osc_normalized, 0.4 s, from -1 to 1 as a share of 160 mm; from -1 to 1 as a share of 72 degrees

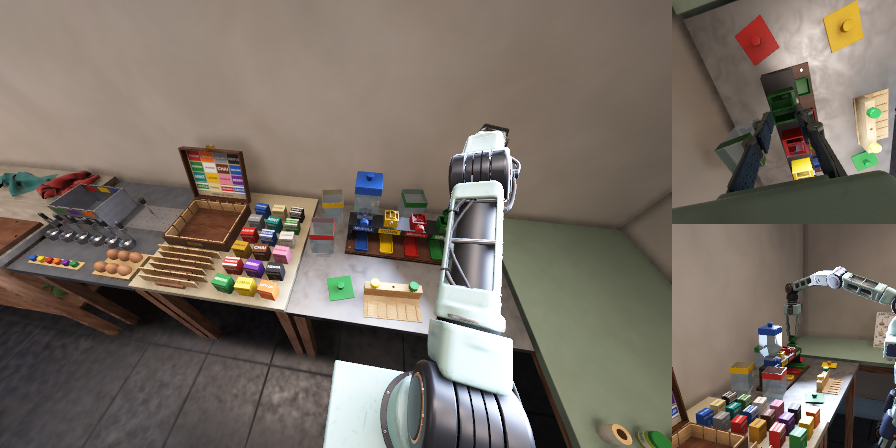R 679 -201 245, 0 0 -100, -100 0 0, 39. Base. Camera -1 147 832, 67 10 -74, 15 -99 0

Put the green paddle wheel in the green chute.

[0.000, -0.004, -0.017, 0.000, 0.000, 0.000, 0.54, 0.000, 0.000, 0.000]
